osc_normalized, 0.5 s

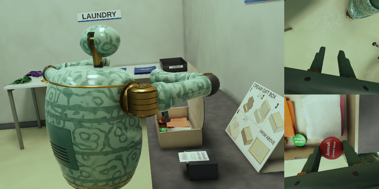R 408 -37 136, 7 -9 -99, -60 -80 3, 48. L 348 353 197, 0 -1 -100, -100 0 0, 30. Base. Camera -579 -891 638, 67 69 -27, 70 -71 -8

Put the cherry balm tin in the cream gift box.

[0.356, 0.400, -0.108, -0.045, -0.078, -0.161, 0.23, 0.000, 0.000, 0.000, 0.000, 0.000, 0.000, 0.46, 0.000, 0.000, 0.000]
